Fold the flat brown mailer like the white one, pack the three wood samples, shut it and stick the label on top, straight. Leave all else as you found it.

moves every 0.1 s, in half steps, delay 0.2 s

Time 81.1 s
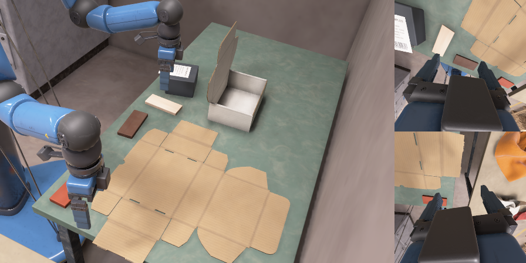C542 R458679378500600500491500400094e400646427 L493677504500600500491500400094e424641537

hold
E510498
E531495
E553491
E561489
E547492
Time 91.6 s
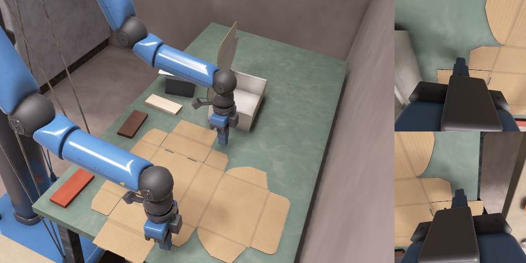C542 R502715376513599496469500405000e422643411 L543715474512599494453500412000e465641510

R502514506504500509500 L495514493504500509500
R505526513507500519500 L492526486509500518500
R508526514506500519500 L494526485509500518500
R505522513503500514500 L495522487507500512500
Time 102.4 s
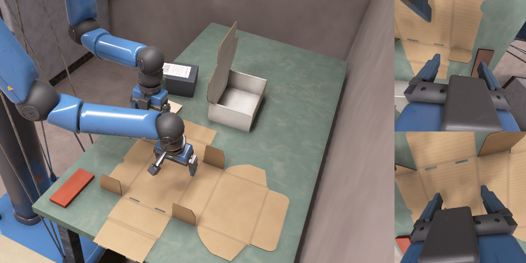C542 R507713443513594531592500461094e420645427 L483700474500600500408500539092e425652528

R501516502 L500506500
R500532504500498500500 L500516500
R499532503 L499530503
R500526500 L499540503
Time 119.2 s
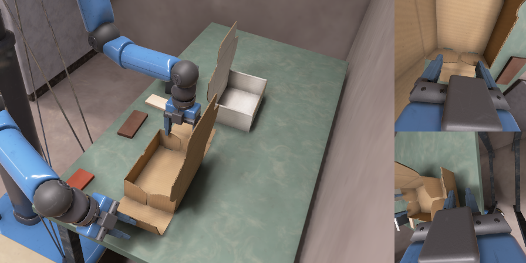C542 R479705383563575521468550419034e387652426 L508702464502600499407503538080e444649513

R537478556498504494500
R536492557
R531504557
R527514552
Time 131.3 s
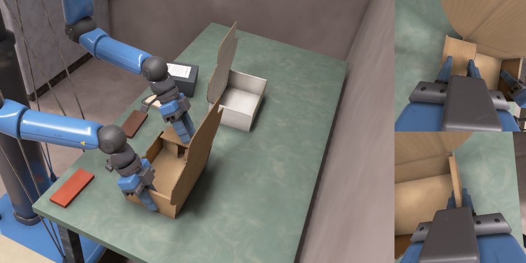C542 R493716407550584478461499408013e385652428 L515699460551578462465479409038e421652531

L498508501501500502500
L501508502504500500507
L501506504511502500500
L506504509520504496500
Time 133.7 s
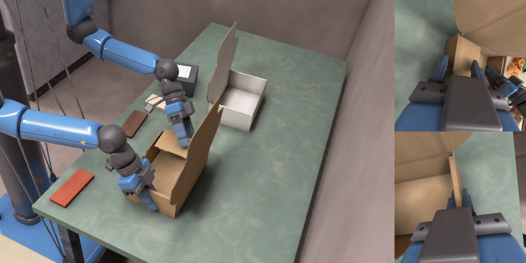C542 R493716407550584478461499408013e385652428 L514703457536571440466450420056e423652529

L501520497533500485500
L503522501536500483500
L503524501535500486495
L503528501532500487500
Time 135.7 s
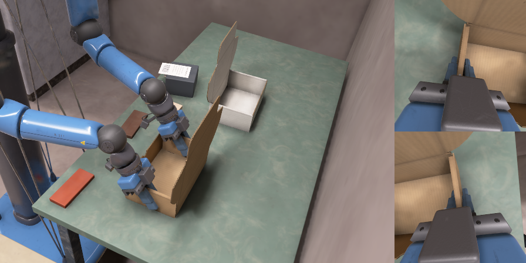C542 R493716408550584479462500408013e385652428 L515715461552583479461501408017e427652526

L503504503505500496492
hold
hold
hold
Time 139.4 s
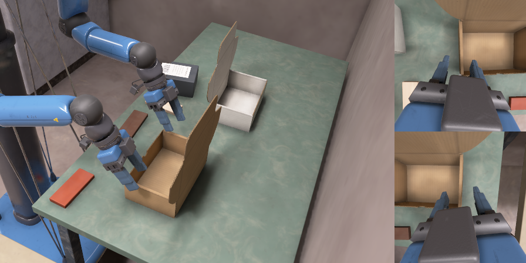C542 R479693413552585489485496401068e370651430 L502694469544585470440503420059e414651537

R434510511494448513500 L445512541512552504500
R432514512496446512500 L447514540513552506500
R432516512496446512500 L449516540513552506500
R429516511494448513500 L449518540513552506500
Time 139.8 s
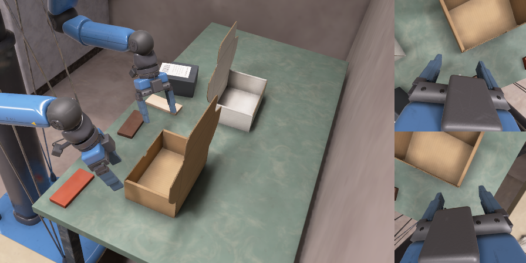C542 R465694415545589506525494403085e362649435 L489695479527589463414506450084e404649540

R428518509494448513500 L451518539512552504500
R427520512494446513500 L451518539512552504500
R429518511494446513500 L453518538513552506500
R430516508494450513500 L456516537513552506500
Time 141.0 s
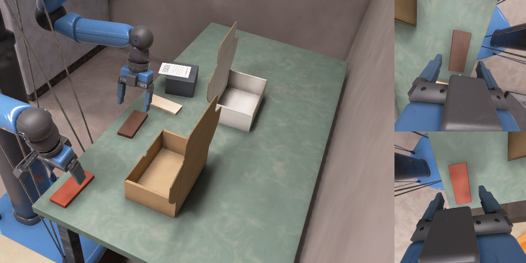C542 R432702420512597523590500457085e354645444 L467702497491596475406500533084e397647538

R498500501
R496498501 L498498501
hold
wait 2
L499508498
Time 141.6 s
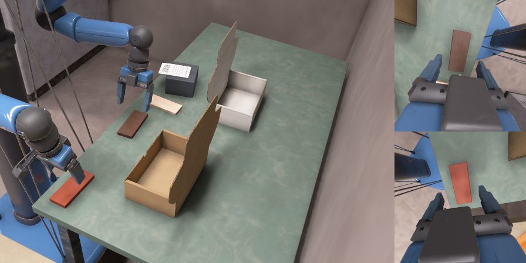C542 R431702421512597523590500457085e354645445 L466702497491596475406500533084e396647538

L499520496
L498536494
L495550493
L494556491
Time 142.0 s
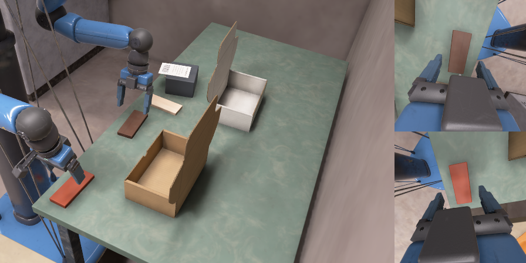C542 R431702421512597523590500457085e354645445 L466705496491596475406500533084e397647538

L497552493
L498540494
L499526496
L499512498
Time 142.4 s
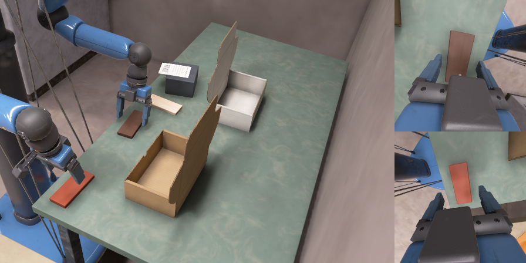C542 R431702421512597523590500457085e354645445 L465717495491596475406499533084e398647539

L500504500
hold
L500500500500500500460
hold
hold
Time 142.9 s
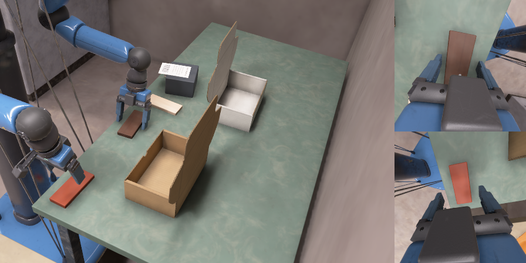C542 R431702421512597523590500457085e354645445 L465719494491596475406500533084e398647539

hold
hold
hold
L500498500
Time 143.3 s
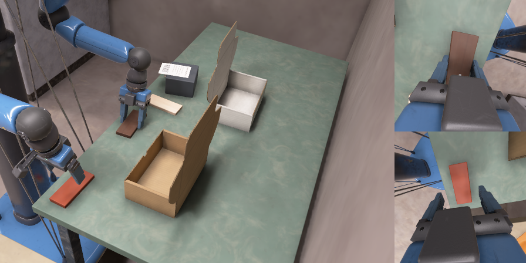C542 R431702421512597523590500457085e354645445 L465719494491596475406500533054e398647539

L500490500
L501480502
L502464506
L503448507
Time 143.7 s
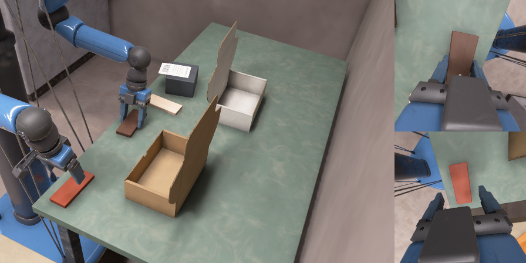C542 R431702421512597523590500457085e354645445 L465718494491596475406500533054e398647539

L503442507
L503444507
L502458506
L501474504
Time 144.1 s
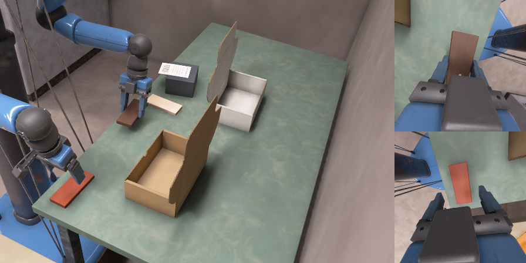C542 R431702421512597523590500457085e354645445 L466707496491596475406500533054e397647539

L501488502
L500496500
hold
hold
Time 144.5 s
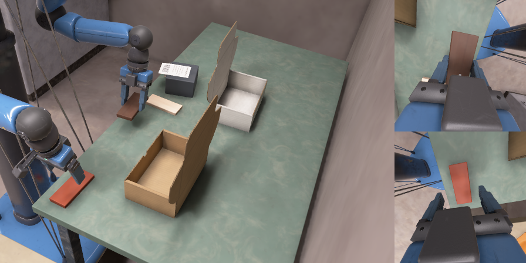C542 R431702421512597523590500457085e354645445 L466702497491596475406499533054e396647538

L512494471500502500500
L528488441
R500500500 L542480421500504500500
L549476407498504501500
L554476403498504501500
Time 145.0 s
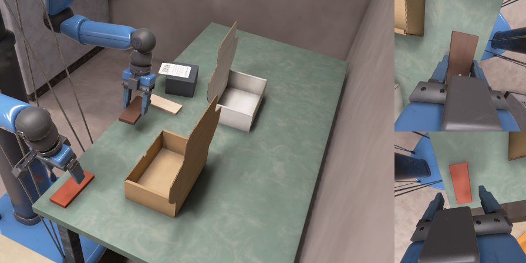C542 R431702421512597523590500457085e354645445 L470700488491597476406499534054e402649539

L554476403499504498500
L555480405
L555486405498502501500
L557494404498504501500
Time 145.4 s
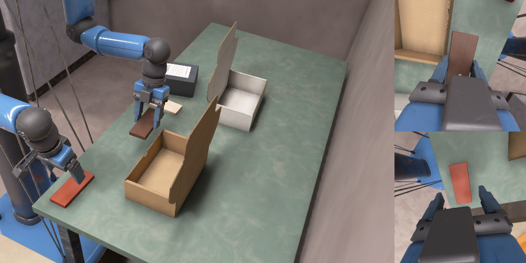C542 R431702421512597523590500457085e354645445 L482695467490597476407500537054e422652530

L557502404
L553512410
L545524419
L528548450
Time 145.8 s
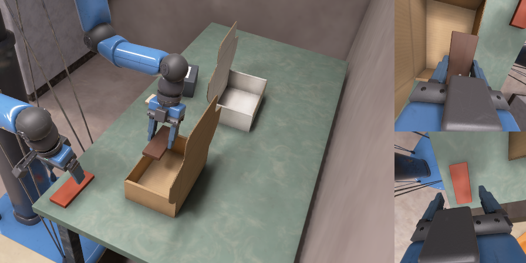C542 R431702421512597523590500457085e354645445 L494695446489596476408499539054e440650515

L510572481
L500582500
L498576505
L498558505500500500500
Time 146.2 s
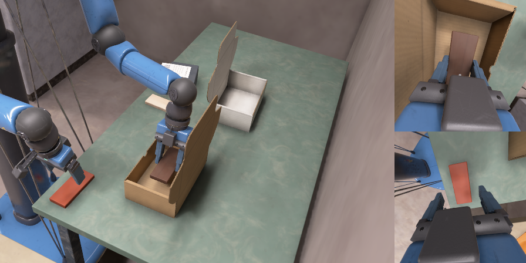C542 R431702420512597523590500457085e354645445 L499707436489596476408499539054e448646506

L501536502500500500516
L500516500
hold
hold
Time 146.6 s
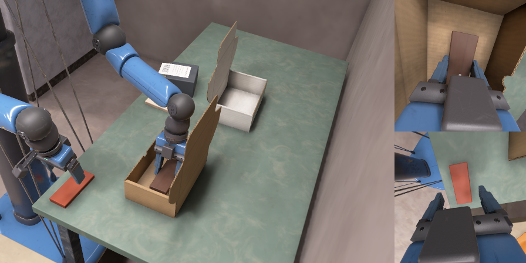C542 R431702421512597523590500457085e354645445 L499718437489596475408500539054e449646505

hold
hold
L500498500
L500486500
L500468500
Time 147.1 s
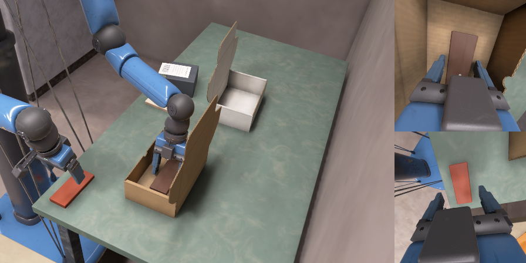C542 R431702421512597523590500457085e354645445 L499718437489596475408500539070e449646505

L502442499
L500422506500498500515
L500420526503488501500
L500430548503476501500
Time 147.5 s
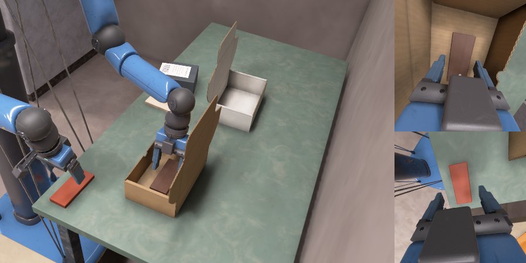C542 R431702421512597523590500457085e354645445 L499711437490596475408500539070e448646506

L500450575505462502500
L497470600506450504500
L493484613508444503500
L491494613508444503500
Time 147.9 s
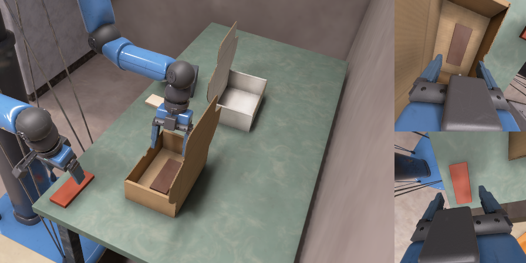C542 R431702420512596524590500457085e354645445 L499696447493597476402499522085e443649513

L489502614508444503500
L486508615508444503500
L484514616508444503500
L484518616509444505500
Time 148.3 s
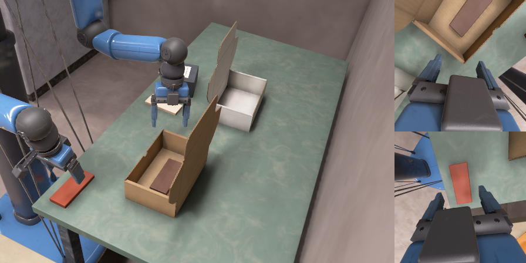C542 R431702421512597523590500457085e354645445 L498694471501598479402496480085e431652525

L484522616510444504500
L482524617510444504500
L481524615510444504500
L482522611510446503500
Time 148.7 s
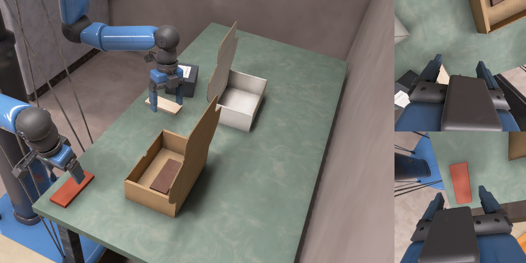C542 R431702421512597524590500457085e354645445 L494697496505599486419496441085e417652531

L485520592508454503500
L489516569506464504500
L494508539505480502500
hold
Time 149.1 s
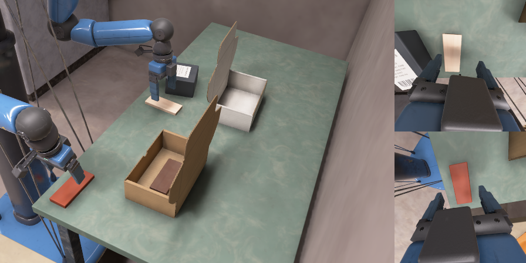C542 R431702421512597523590500457085e354645445 L490702519506600493448497415085e408651530

hold
hold
R501508502
R501520504
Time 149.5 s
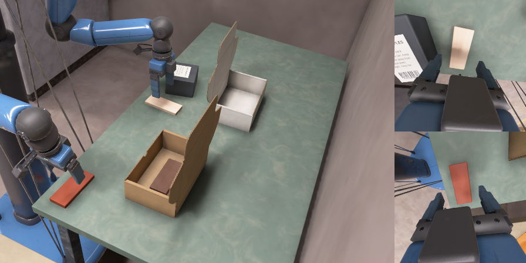C542 R431702421512597523590500457085e354645445 L490703524505600496456499410085e407650529

R501536504
R504550505
R505554507 L500500500
R505552507
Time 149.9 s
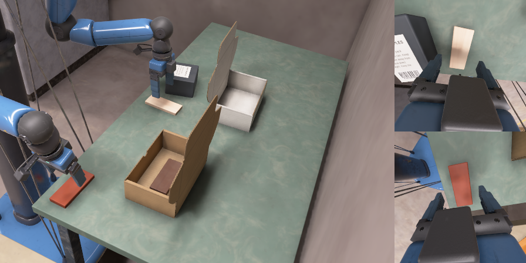C542 R431706421511597524590500457085e354645444 L490703524505600496455499410085e407650529

R503540503
R501526502
R501512502
R501504502
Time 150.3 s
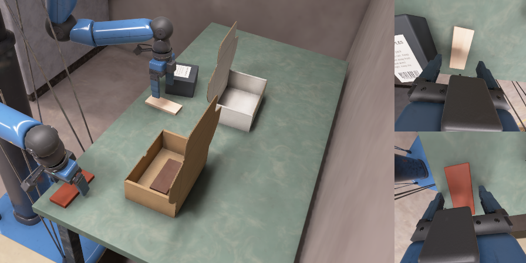C542 R432718422511597524590500457085e355646443 L490703524505600496455499410085e407650529

hold
R498500501500500500460
R498500501500500500460
R500498500500500500460
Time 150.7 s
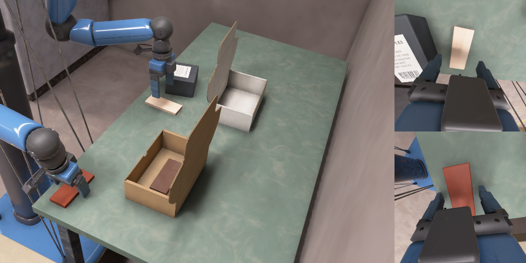C542 R432719423512597523590500457085e355646442 L490703524505600496455499410085e407650529

hold
R500500500500500500464
hold
hold
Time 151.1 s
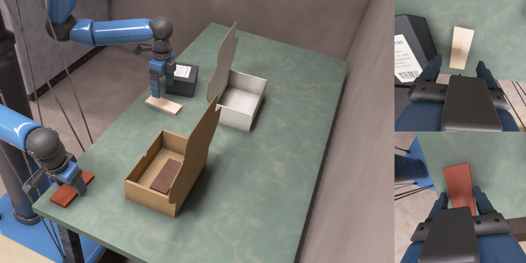C542 R432719423512597523590500457058e355646442 L490703524505600496455499410085e407650529

hold
R500498500
R499492498
R499480496
R499464496
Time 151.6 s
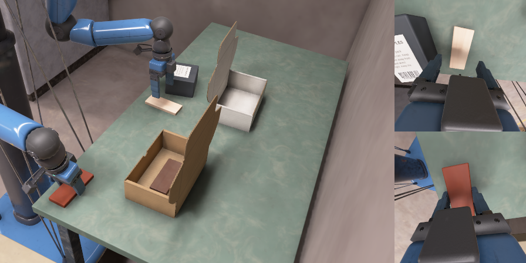C542 R432719423511597524590500457054e355646442 L490703524505600496455499410085e407650529

R498448494
R497442493
R497444493
R498458494
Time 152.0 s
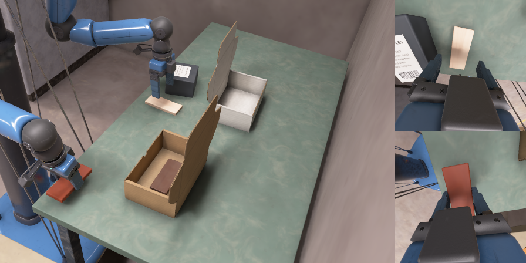C542 R432710421512597523590500457054e354645443 L490703524505600496455499410085e407650529

R499474498
R500488500
hold
hold
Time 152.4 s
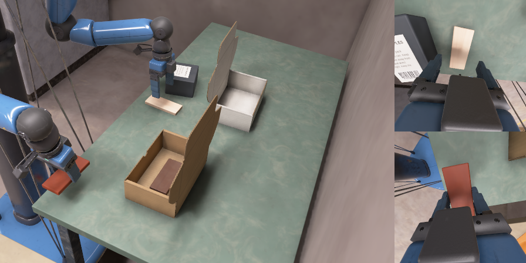C542 R431702421512597523590500457054e354645445 L490703524505600496455499410085e407650529

R529490508
R561482517
R584478522500498500500
R598476525500498500500
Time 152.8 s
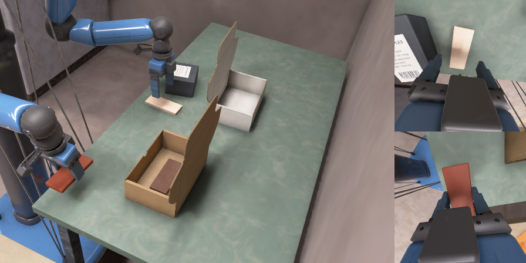C542 R436700422511597523590500457054e355646443 L489703524505600496455499410085e407650529

R605478527500498500500
R605482527
R605486525500498500500
R605492525500496500500
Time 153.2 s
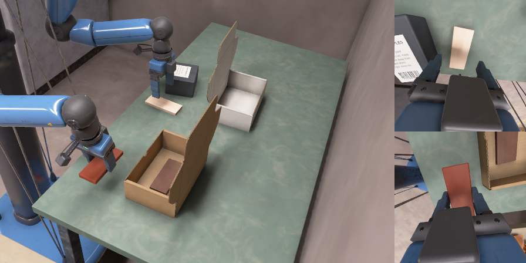C542 R457696427511597523591500458054e371651431 L490703524505600496455499410085e407650529

R607496524
R608500524501498497500
R606504522501498497500
R599510521502496499500
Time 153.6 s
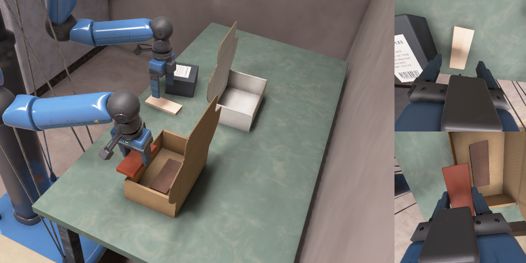C542 R481695433510597523592500460054e394652427 L490703524505600496455499410085e407650529

R567534516
R533558508
R510572503 L498500501
R499572498
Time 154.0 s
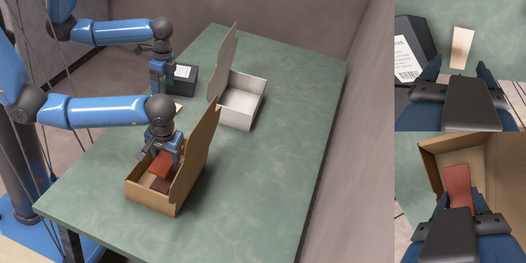C542 R499700437509597524592501462054e413648427 L490703524505600496455499410085e407650529

R497556497499500498500
R497534499499500498516
R498516501
hold
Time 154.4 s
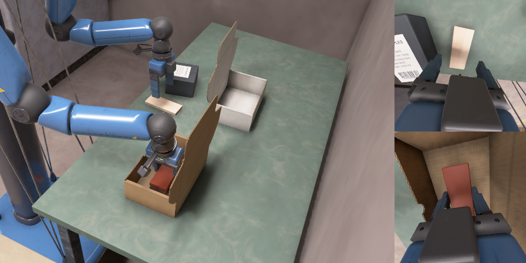C542 R499714437510597524592500462054e414647427 L489703524505600496455499410085e407650529

hold
hold
hold
R499496498
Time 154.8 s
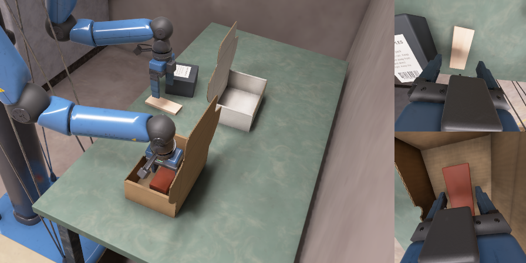C542 R499715437510597524592500462070e414647427 L490703524505600496455499410085e407650529

R500486500
R500474500
R499452498
R497432493500500500470
R488430475501500497500
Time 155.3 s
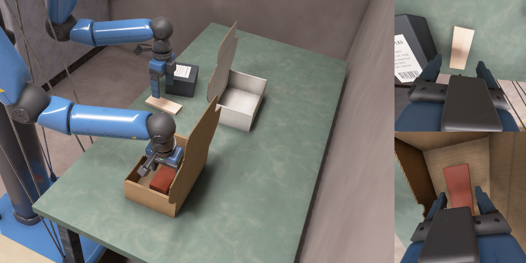C542 R499712437510597524592500462070e414647427 L490703524505600496455499410085e407650529

R478440451500500496500
R469452428501500493500
R462460416501500491500
R460464410501498491500
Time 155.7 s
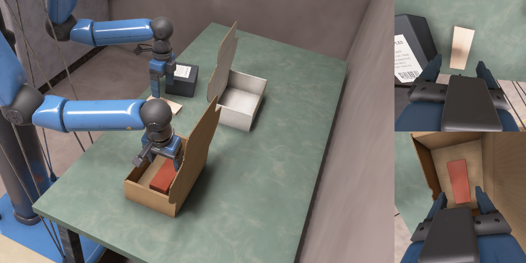C542 R497698431512596524592498462070e410649425 L490703524505600496455499410085e407650529

R460466410501498491500
R460466410500500489500
R464466409500500489500
R472466408500500489500
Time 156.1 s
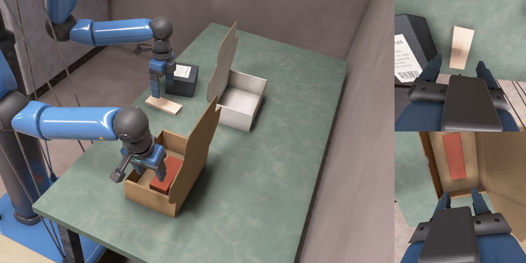C542 R488689412519595526592492462044e403650422 L490703524505600496455499410085e407650529

R487464408500500489500
R521466418500500494500
R555470433499500498500
R570474453
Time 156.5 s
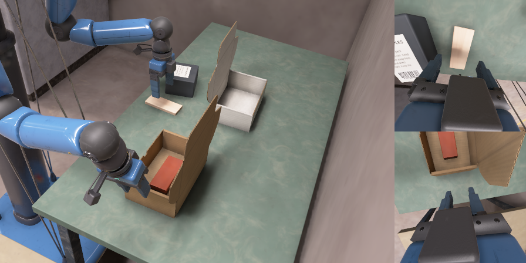C542 R482681392528593526591483462040e401650418 L489703524505600496455499410085e407650529

R565480474
R539490489
hold
R498498501
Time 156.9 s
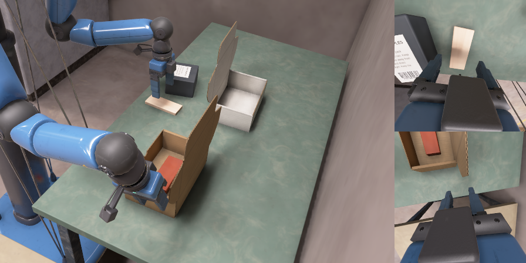C542 R495676381528592526591483462040e415645408 L490703524505600496455499410085e407650529

hold
hold
hold
hold
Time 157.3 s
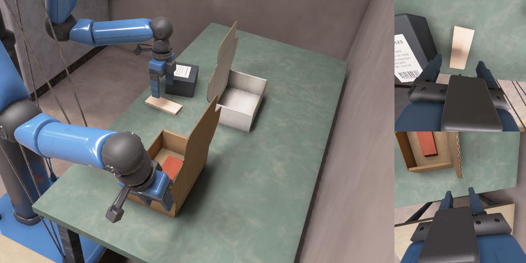C542 R497675381529592526591482462040e416644408 L489703524505600496455499410085e407650529

R501500502
hold
hold
R500500500
